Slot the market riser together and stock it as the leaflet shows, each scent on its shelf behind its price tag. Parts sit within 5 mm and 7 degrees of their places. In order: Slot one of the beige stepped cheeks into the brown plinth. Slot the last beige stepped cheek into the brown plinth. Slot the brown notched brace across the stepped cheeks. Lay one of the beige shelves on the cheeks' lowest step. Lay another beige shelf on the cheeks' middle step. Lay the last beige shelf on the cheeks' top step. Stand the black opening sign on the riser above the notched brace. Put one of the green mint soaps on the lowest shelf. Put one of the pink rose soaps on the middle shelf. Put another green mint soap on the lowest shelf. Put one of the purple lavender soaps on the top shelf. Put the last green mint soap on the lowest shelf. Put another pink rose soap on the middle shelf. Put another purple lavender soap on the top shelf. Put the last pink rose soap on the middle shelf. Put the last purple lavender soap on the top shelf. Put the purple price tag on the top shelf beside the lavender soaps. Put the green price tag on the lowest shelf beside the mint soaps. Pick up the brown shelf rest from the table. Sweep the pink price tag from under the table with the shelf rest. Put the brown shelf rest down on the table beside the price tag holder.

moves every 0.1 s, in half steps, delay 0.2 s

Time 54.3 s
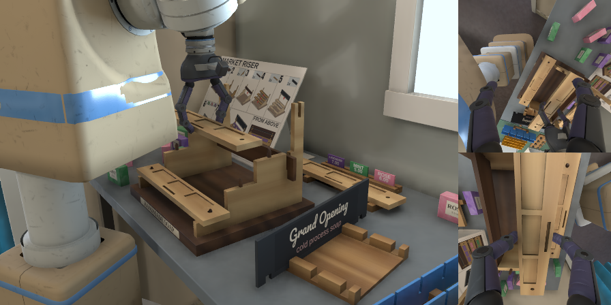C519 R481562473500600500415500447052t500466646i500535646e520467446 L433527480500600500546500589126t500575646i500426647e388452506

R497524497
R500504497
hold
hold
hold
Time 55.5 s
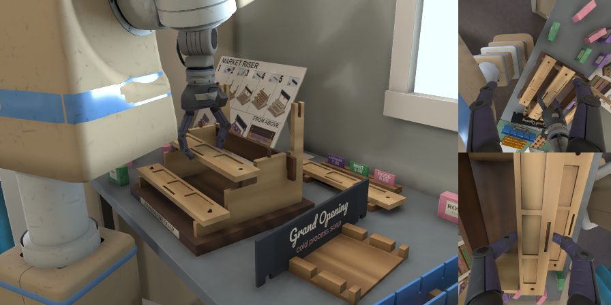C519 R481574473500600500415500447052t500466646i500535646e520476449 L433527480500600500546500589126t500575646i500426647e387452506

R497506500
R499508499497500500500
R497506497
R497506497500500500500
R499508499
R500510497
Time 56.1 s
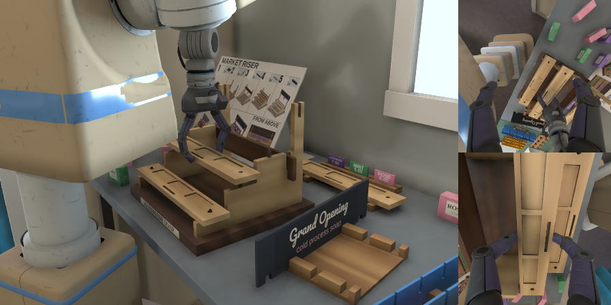C519 R480576473500600498415499447052t500466646i500535646e519478450 L433527480500600500546500589126t500575646i500426647e387452506

R500510497
R499508499
R499506499
R499506499
R499504499
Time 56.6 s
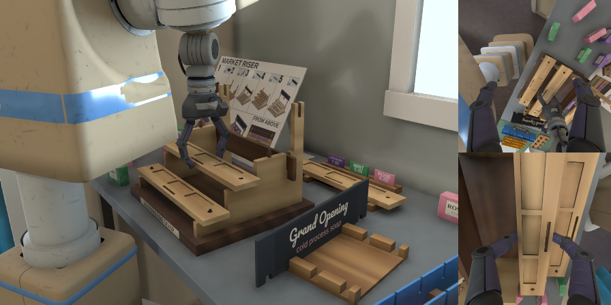C519 R480580473499600498415499447052t500466646i500535646e519480450 L433527480500600500546500589126t500575646i500426647e387452506

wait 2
Rt500509499i500486498
Rt500501500i500499500
Rt500498500i500502500
Rt500496500i500504500
R499498499t500491500i500508500
R499492499t500491500i500508500
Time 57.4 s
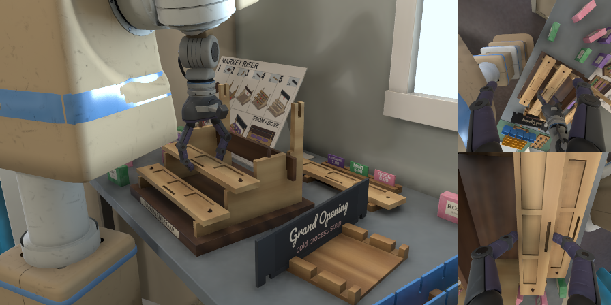C519 R480581473499600499415499447056t500464646i500537646e519481450 L433527480500600500546500589126t500575646i500426647e387452506

R500476497t500494500i500504500
R504460499t500499500
R521444502501500501500
R547436508506500503500
R579450513507500504500e558464447
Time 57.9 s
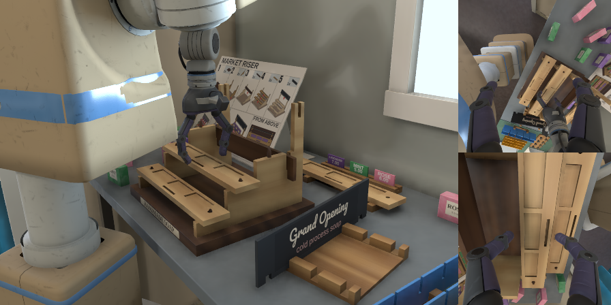C519 R481575474499600499415499447071t500456646i500544647e520478449 L433527480500600500546500589126t500575646i500426647e387452506

R604466519508500506500
R611476521511500506500
R614478521513500507500
R611478521511500506500
R610478522513500505500
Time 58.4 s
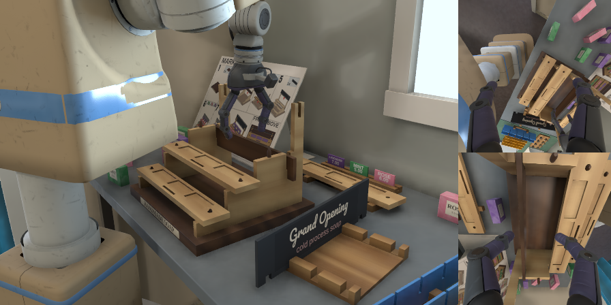C519 R506564479494600507416499446070t500457646i500543647e536471434 L433527480500600500546500589126t500575646i500426647e387452506

R608486521513500505500
R610494522513498505500e520510472
R606510521511498506500
R597526520511500503500e511540500
R583546517510502502500e508552509
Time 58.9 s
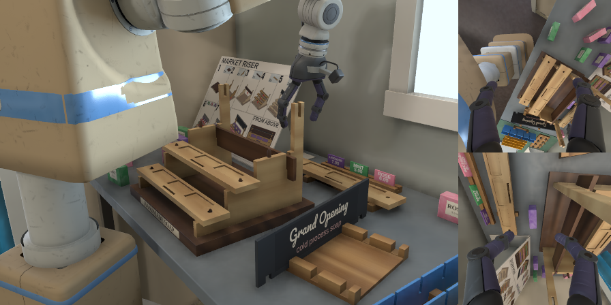C519 R537561485487598518416499445070t500457646i500543647e546473421 L433527480500600500546500589126t500575646i500426647e387452506

R566560514508500503500
R551574512507500502500
R535582508506500500500
R520582503
R508580503
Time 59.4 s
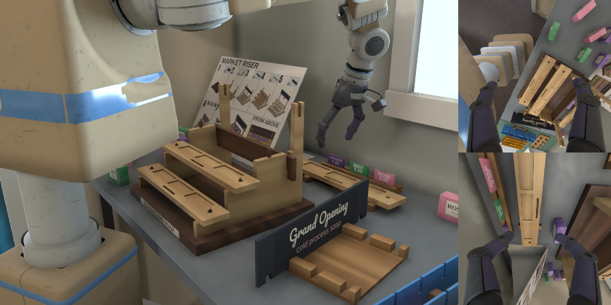C519 R557578490483595524416499445070t500457646i500543647e547486424 L433527480500600500546500589126t500575646i500426647e387452506

R501566501
R496548501
R492524500
R493508498
hold
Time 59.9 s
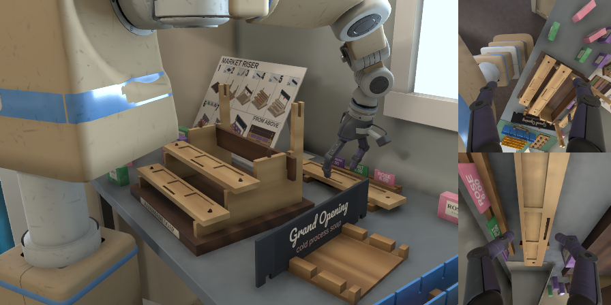C519 R560596490483595525416499445070t500457646i500543647e544500429 L433527480500600500546500589126t500575646i500426647e387452506

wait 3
R494496497
hold
R494494497
hold
R496496498
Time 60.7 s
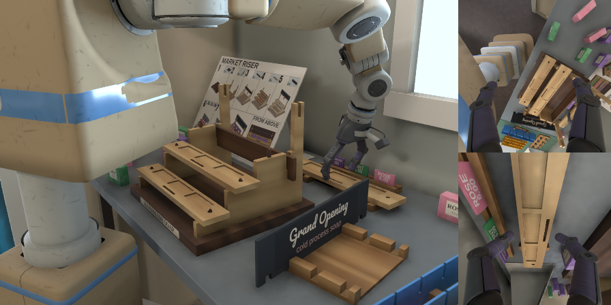C519 R560596490483595525416500445070t500457646i500543647e544501429 L433527480500600500546500589126t500575646i500426647e387452506

hold
R497504497501500501500t500505500i500495500
R497518497
R496524496t500505500i500495500
R494518497t500505500i500495500
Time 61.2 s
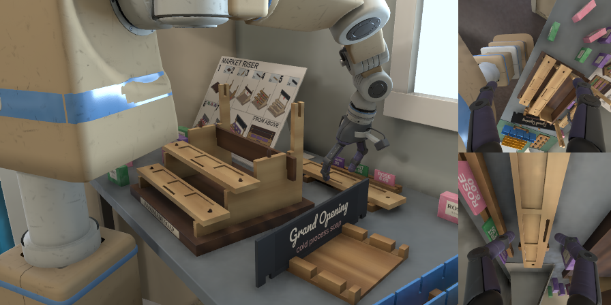C519 R560597490483595526416500445066t500459646i500542647e544501429 L433527480500600500546500589126t500575646i500426647e387452506

R496508498t500505500i500495500
Rt500505500i500495500
Rt500499500i500495500
Rt500506499i500491499
Rt500512497i500482496
Rt500519496i500475494
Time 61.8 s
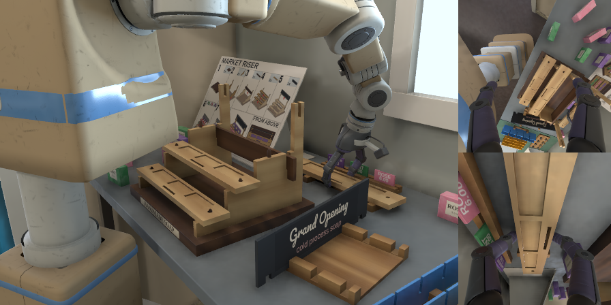C519 R560601490483595526416500445055t500464646i500535647e542505430 L433527480500600500546500589126t500575646i500426647e387452506

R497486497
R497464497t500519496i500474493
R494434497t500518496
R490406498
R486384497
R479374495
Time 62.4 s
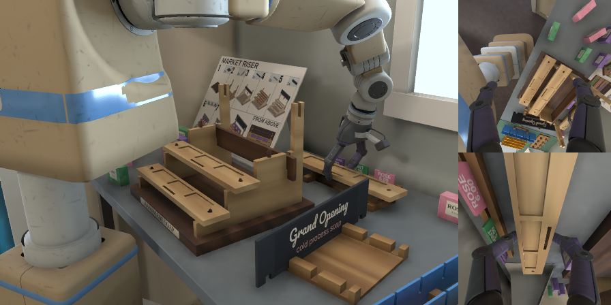C519 R560595490483595526416500446052t500466646i500535646e545500428 L433527480500600500546500589126t500575646i500426647e387452506

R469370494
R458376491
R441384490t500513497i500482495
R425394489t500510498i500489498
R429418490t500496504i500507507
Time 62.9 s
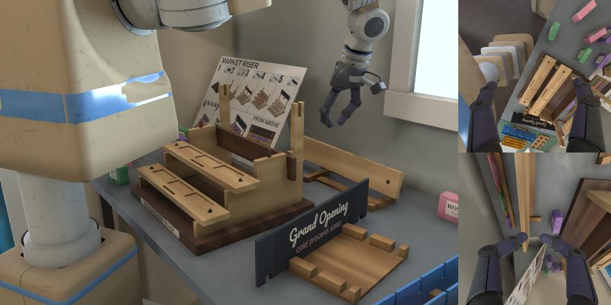C519 R554562490484595527416501446014t500482642i500513641e549479419 L433527480500600500546500589126t500575646i500426647e387452506

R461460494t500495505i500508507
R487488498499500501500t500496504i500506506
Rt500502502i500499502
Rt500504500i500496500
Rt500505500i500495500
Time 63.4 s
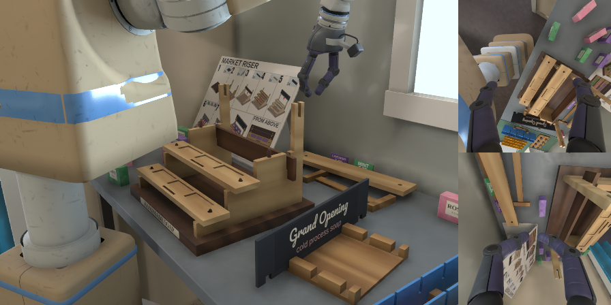C519 R542546488483595527416500446014t500483646i500513646e548470415 L433527480500600500546500589126t500575646i500426647e387452506

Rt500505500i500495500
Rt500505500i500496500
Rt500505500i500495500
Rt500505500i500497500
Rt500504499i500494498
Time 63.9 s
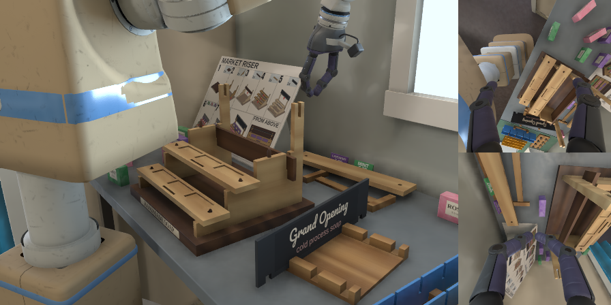C519 R542546488483595526416500446001t500490646i500507647e548470415 L433527480500600500546500589126t500575646i500426647e387452506

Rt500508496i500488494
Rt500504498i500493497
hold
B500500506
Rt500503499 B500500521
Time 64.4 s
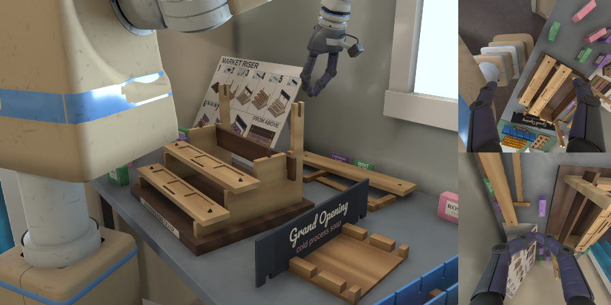C519 R542546488483595526416500446000t500493646i500505647e548470415 L433527480500600500546500589126t500575646i500426647e387452506

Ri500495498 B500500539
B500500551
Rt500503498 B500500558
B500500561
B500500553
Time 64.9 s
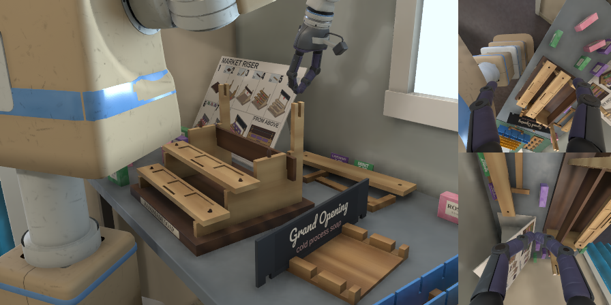C519 R534546500480595524422500437000t500492646i500505647e548470428 L426527481500600500537500593126t500575646i500426647e378452503

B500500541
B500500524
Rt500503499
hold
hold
